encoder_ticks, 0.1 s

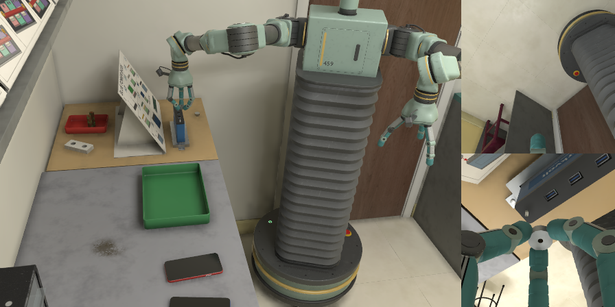R joints 103 13 101 113 59 85 -103, 262 -565 161, -1 0 -100, -70 71 1, 16, tips 0 -15 146, 15 8 146, -13 8 146. L joints 98 36 -86 92 -126 122 -76, 534 199 258, 0 0 -100, 0 -100 0, 142, tips 0 82 147, 71 -41 147, -71 -41 147. Torso joints 483. Base. Camera 1713 -145 929, -83 -13 -54, -18 98 3
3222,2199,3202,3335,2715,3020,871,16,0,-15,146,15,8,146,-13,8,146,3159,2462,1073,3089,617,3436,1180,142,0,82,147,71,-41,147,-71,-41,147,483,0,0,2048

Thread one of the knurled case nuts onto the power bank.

3212,2199,3234,3312,2739,2992,811,1,0,-6,143,5,3,141,-2,4,141,3158,2463,1073,3090,616,3436,1181,142,0,82,147,71,-41,147,-71,-41,147,484,0,0,2048
